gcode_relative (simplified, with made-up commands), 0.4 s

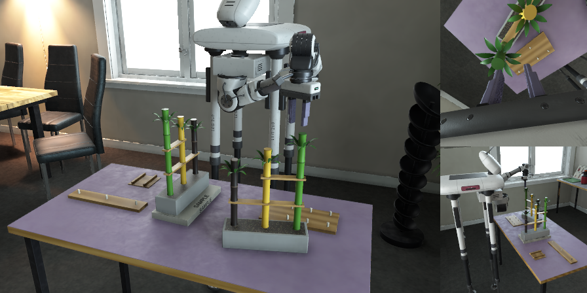R 627 400 428, 0 0 -100, -35 -94 0, 35. Base. Camera 1730 694 761, -84 -43 -35, -45 89 -1

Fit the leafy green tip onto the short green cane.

G91 G1 X-51.0 Y-52.1 Z27.2 A-0.3 B-0.1 C-0.1 S69.8
